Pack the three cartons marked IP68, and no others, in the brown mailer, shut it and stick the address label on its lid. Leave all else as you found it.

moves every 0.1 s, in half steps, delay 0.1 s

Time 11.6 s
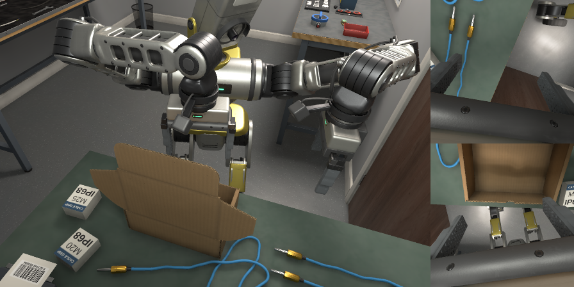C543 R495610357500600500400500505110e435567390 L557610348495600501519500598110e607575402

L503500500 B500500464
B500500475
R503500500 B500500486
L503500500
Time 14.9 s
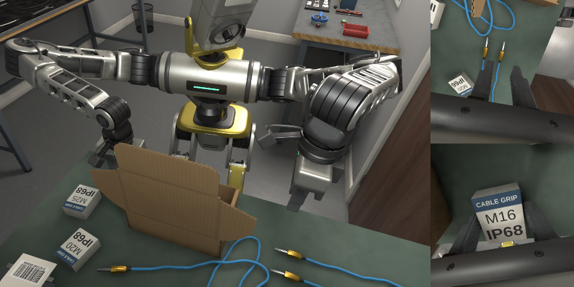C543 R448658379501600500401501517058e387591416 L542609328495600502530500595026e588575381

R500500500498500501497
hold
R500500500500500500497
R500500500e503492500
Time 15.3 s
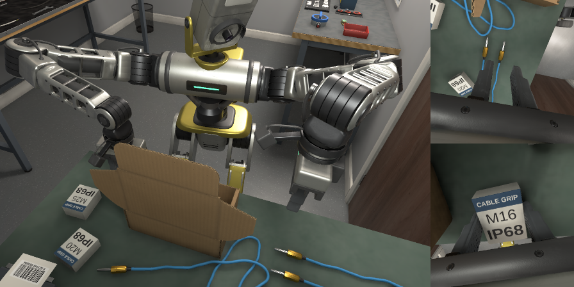C543 R448658380500600500401500517055e387591416 L542609328495600502530500595026e588575381

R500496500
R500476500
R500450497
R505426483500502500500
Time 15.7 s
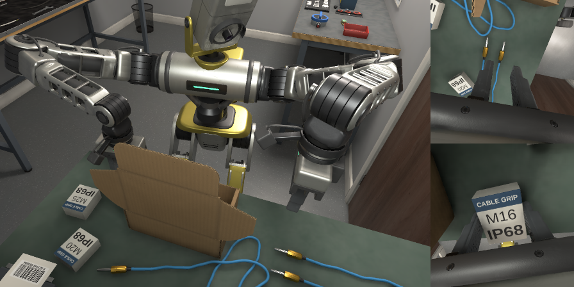C543 R449652379500600500401500517055e387588417 L542609328495600502530500595026e588575381

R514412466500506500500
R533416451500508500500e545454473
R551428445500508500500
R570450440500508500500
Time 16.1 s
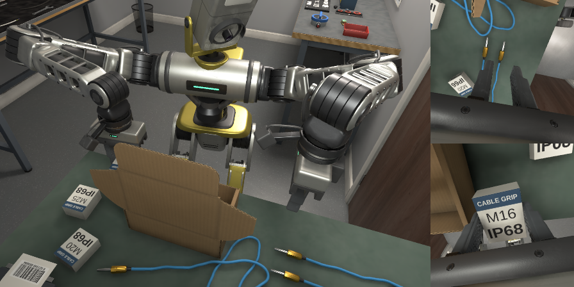C543 R453636371500600500402500521055e393582414 L542609328495600502530500595026e588575381

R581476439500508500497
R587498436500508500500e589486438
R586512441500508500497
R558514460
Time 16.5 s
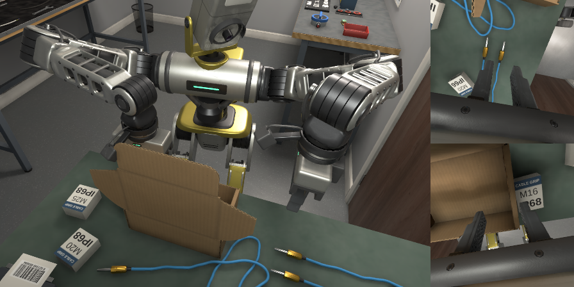C543 R471632358500600500404500527047e410576401 L542609328495600502530500595026e588575381

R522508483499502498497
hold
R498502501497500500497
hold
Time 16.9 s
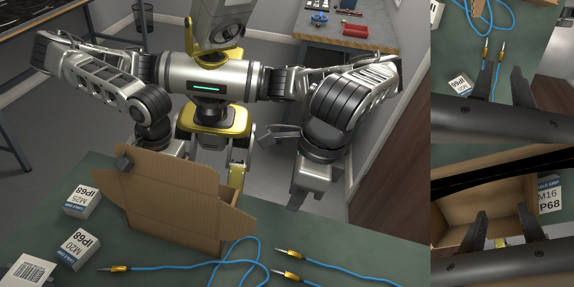C543 R476633354500600500404500528041e418577396 L542609328495600502530500595026e588575381

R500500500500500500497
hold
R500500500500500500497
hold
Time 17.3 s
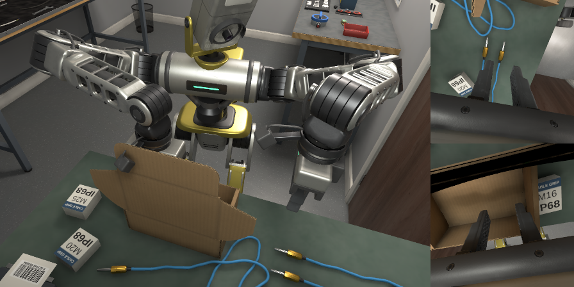C543 R476633354500600500404500528035e417577396 L542609328495600502530500595026e588575381

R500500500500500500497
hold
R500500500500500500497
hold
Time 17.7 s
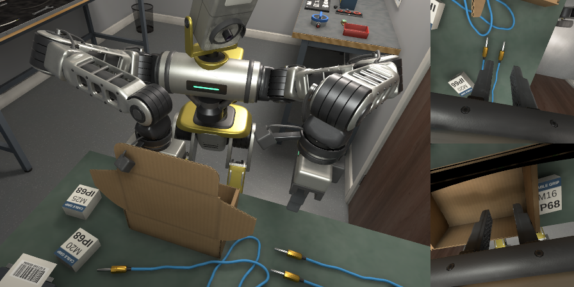C543 R476633354500600500404500528029e417577396 L542609328495600502530500595026e588575381

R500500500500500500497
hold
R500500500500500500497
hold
